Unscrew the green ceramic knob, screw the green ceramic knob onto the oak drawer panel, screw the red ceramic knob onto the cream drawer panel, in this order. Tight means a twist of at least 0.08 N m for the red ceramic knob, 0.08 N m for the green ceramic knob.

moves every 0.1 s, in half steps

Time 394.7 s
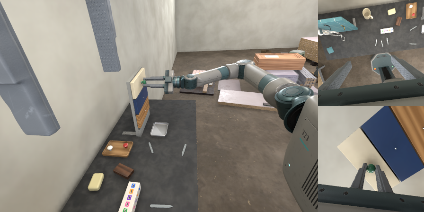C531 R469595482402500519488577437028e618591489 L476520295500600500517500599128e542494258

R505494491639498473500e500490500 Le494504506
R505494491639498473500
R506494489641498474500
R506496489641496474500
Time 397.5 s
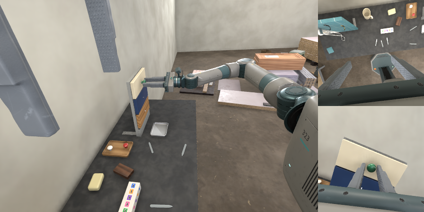C531 R470595481402501518518486597036e619589489 L476520294500600500517500599128e541494258

R501496496361500527500
R501496498361500527500
R501498498362500525500
R501498498362500525500
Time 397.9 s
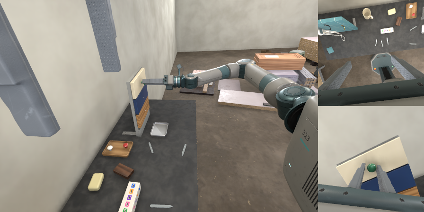C531 R470595481401501517514564576036e619590489 L476520294500600500517500599128e541494258

R501498498362500525500
R501496496361502527500
R501496496361502527500e495502503
R501496496362502525500
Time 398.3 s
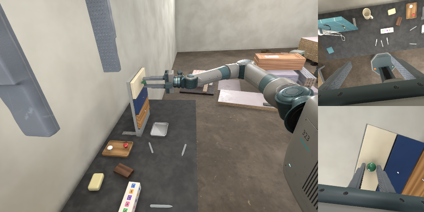C531 R470595481402500517501600504036e619591489 L476520294500600500517500599128e541494258

R501496498362500525500
R503498499362500525500
R503498499361500527500
R503496499361500527500
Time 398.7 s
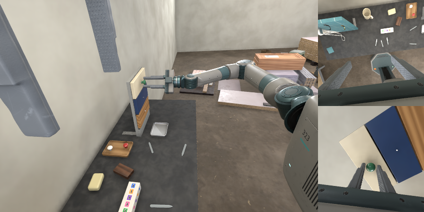C531 R470595481402500518487570430036e619591489 L476520294500600500517500599128e541494258

R501496498361500527500
R501496498362500525500
R501498498362500525500e491502501
R501498498362500525500
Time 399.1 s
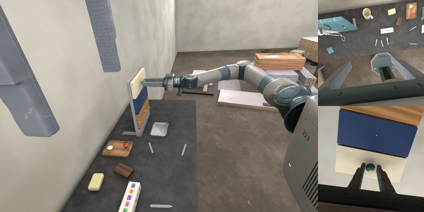C531 R469595481402500518482495402036e619592489 L476520294500600500517500599128e541494258

R501496498363500527500
R501498498361500527500
R501498498368500525500
R503496499407500516500
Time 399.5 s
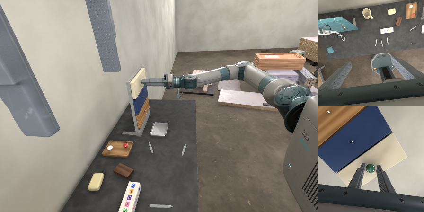C531 R469595481402500518488424436036e618593489 L476520294500600500517500599128e541494258

R503496497451500509500
hold
R501498496496500501463
R501498498500500500500
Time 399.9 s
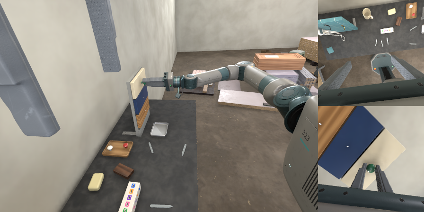C531 R469595482402500518490416447029e619593489 L476520295500600500517500599128e541494258

hold
hold
R501494496509500499500
R501494496547500492500
R501494496589500485500
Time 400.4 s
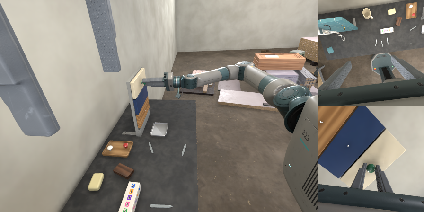C531 R469595482402500518489421440028e619593489 L476520295500600500517500599128e541494258

R502494494621500478500
R502494494634500476500
R502494494638498475500
R502494494640498476500
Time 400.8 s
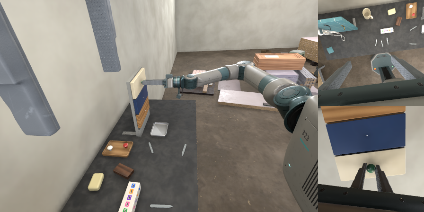C531 R470595482402500518482483403028e619592489 L476520295500600500517500599128e541494258

R502494492640498476500
R502494492641498474500
R502494492641498474500
R502494492641498474500
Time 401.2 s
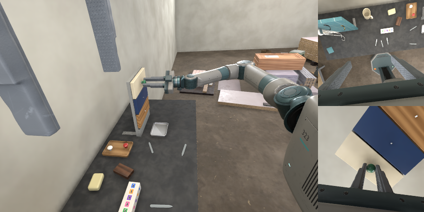C531 R470595482402500518486562423028e619592489 L476520295500600500517500599128e541494258

R502494492638498475500
R503494490638498475500
R503494490639498473500
R503494490641498474500
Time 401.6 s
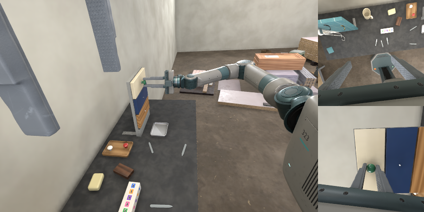C531 R470595482402500518499600493028e619591489 L476520295500600500517500599128e541494258

R505496491641498474500
R505496491639498473500
R505496491639498473500e500490500 Le494504504
R505496491639498473500
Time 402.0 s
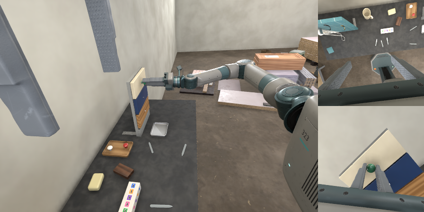C531 R470595482402500518513572568028e619590489 L476520294500600500517500599128e541494258

R505496491639498473500
R505496491639498473500
R507496492639498473500
R507496492641498474500
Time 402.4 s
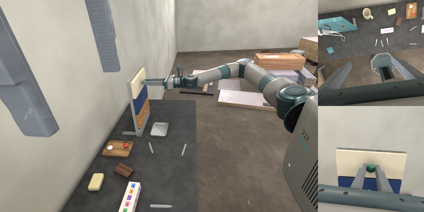C531 R470595482402500518518498598028e619589489 L476520294500600500517500599128e541494258

R507496492641498474500
R507496492639498473500
R507496492639498473500
R507496492632498475500
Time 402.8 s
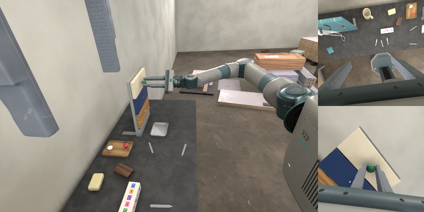C531 R470595482402500519512425565028e619589489 L476520294500600500517500599128e541494258

R509496492594498482500
R509496492551498491500
hold
hold
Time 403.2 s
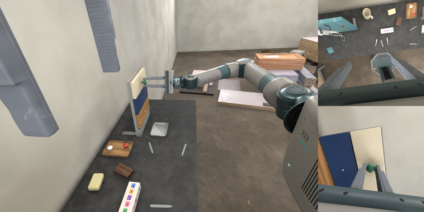C531 R470595482402500519505404529028e619589489 L476520295500600500517500599128e541494258

hold
hold
R508496494455500509515
R508496494408500517508
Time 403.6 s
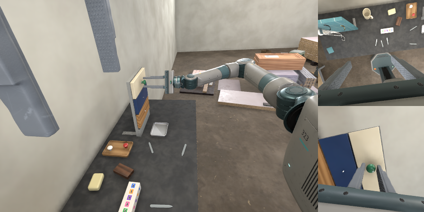C531 R470595481402500518507409540043e619589489 L476520294500600500517500599128e541494258

R506496496375500523500
R501498498364500525500
R498500499361500527500
R499500497361500527500
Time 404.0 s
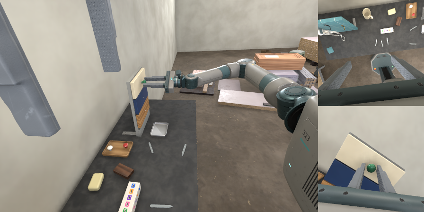C531 R470595481402501518517466593036e619589489 L476520294500600500517500599128e541494258

R501498496364500525500e495500503
R501496496364500525500
R501494498361500527500
R501498498361500527500
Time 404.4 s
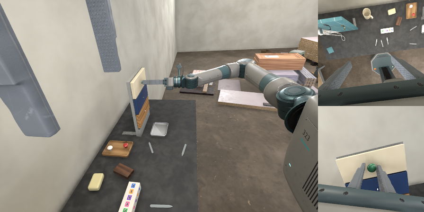C531 R470595481402500518516547587036e619590489 L476520294500600500517500599128e541494258

R501498498361500527500
R501498498362500525500
R501496498362500525500
R501496498362500525500
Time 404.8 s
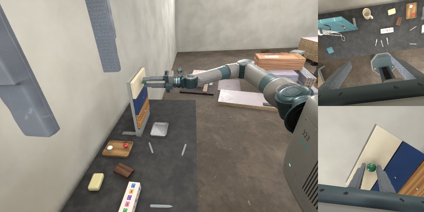C531 R470595481401500517506594535036e619590489 L476520294500600500517500599128e541494258

R503496497361500527500
R503496499361500527500e497502501
R501496498362500525500
R501496498362500525500
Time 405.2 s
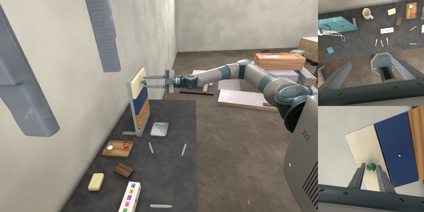C531 R470595481401500517490584446036e619591489 L476520294500600500517500599128e541494258

R501498496362500525500
R501498498362500525500
R501498498362500525500
R501498498362500525500e497502503
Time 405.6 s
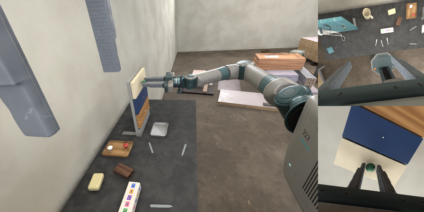C531 R470595481402500517483516403036e619592489 L476520294500600500517500599128e541494258

R503496499361502527500
R503494499361502527500
R501498498361500527500
R501498496368500525500
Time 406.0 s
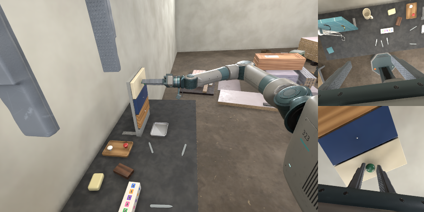C531 R469595481402500518486438423036e619592489 L476520294500600500517500599128e541494258

R501498496407500516500
R503496497451500509500
hold
R501496498497500501463
